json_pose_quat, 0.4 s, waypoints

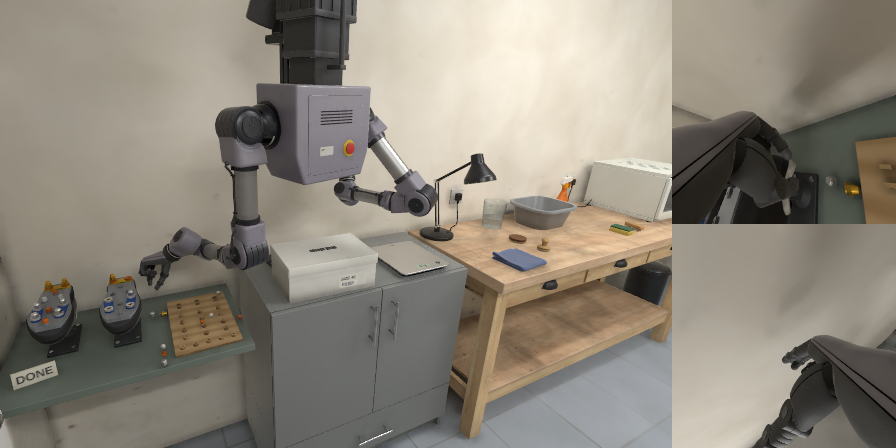R 237 -423 567, 2 -73 68, 82 40 41, 96, tips 15 -12 123, 26 105 124, 5 106 125, -16 106 122, -40 102 103. L 442 356 131, 0 36 -93, -94 -32 -12, 13, tips 15 -27 124, 22 -66 125, 5 -43 74, -11 -40 66, -27 -38 59. Base. Camera -842 777 813, 65 -68 -34, -71 -70 3
{"right": {"position": [0.237, -0.423, 0.567], "rotation": [0.816, 0.350, 0.191, -0.420], "gripper": 0.096, "thumb": [0.015, -0.012, 0.123], "index": [0.026, 0.105, 0.124], "middle": [0.005, 0.106, 0.125], "ring": [-0.016, 0.106, 0.122], "little": [-0.040, 0.102, 0.103]}, "left": {"position": [0.442, 0.356, 0.131], "rotation": [0.151, -0.805, 0.565, 0.105], "gripper": 0.013, "thumb": [0.015, -0.027, 0.124], "index": [0.022, -0.066, 0.125], "middle": [0.005, -0.043, 0.074], "ring": [-0.011, -0.040, 0.066], "little": [-0.027, -0.038, 0.059]}, "base": [0.000, 0.000, 0.000]}

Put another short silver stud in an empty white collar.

{"right": {"rotation": [0.816, 0.349, 0.191, -0.420]}, "left": {"position": [0.447, 0.368, 0.043], "rotation": [0.198, -0.764, 0.591, 0.166], "index": [0.022, -0.067, 0.125], "middle": [0.005, -0.044, 0.073]}}
